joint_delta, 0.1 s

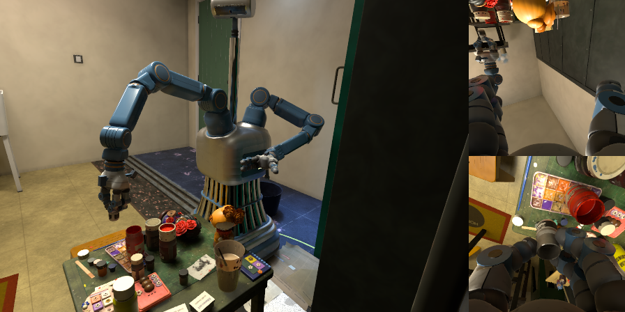R joints 82 47 23 72 -37 38 -66, 245 -739 641, 8 -16 -98, 94 33 2, 15, tips 0 -21 115, 16 19 118, -15 14 117. L joints 32 98 40 116 123 34 28, 387 -204 700, 38 -93 -4, 93 37 4, 115, tips 0 72 116, 15 -70 117, -15 -71 117. Torso joints 10. Camera 1034 -932 1042, -71 64 -29, 66 75 4

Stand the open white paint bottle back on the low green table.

R500592496382503512466485t500511495i495487493m504493496 L500500500500499500501500t500500500i500500500m500500500
